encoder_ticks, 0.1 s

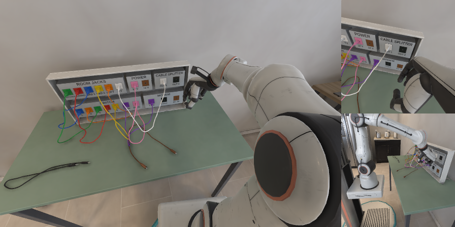R joints 14 -6 115 22 55 -38, 564 22 193, -8 42 -91, 99 -3 -11, 12, tips 24 43 155, 25 90 157, 9 62 105, -14 57 94, -30 55 84. Torso joints 390. Base. Camera 22 148 660, 71 -7 -70, -10 -100 0
2212,1983,3361,2295,2678,1619,12,24,43,155,25,90,157,9,62,105,-14,57,94,-30,55,84,390,0,0,2048

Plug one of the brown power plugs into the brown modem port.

2241,2017,3350,2330,2757,1443,12,24,43,155,25,90,157,9,62,105,-14,57,94,-30,56,84,390,0,0,2048
